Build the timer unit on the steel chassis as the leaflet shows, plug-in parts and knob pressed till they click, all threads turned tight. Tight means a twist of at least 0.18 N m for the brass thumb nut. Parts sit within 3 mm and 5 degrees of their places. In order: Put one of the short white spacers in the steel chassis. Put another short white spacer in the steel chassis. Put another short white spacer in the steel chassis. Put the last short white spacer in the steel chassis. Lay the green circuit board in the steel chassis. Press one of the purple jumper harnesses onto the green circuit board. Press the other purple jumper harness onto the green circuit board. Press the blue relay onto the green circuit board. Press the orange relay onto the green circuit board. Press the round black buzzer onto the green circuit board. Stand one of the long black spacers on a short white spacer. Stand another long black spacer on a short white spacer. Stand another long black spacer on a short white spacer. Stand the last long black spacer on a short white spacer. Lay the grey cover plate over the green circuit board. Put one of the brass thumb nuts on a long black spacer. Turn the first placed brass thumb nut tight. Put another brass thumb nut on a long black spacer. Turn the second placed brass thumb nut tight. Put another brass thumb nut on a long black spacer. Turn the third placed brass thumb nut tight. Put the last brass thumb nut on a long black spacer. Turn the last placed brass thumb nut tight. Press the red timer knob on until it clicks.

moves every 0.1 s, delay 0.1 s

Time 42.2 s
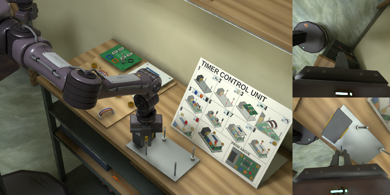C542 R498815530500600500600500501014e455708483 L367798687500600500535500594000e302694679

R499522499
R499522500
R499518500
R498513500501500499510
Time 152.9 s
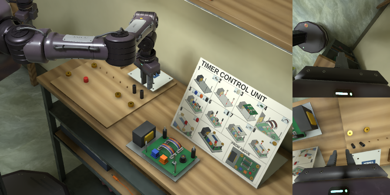C542 R496798599501600499440501580027e478706531 L367798687500600500535500594000e301694679

R474510540e501501539
R478518535501500500503
R482526528
R488528517
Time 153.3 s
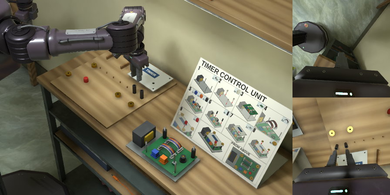C542 R486807615500600500440500580027e478709547 L367798687500600500535500594000e301694679

R494524507500500500500
R498514501
hold
hold
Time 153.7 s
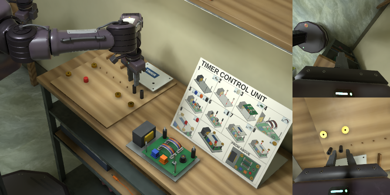C542 R485814617500600500441500580030e478712551 L367798687500600500535500594000e301694679

hold
hold
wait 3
R500499498
hold
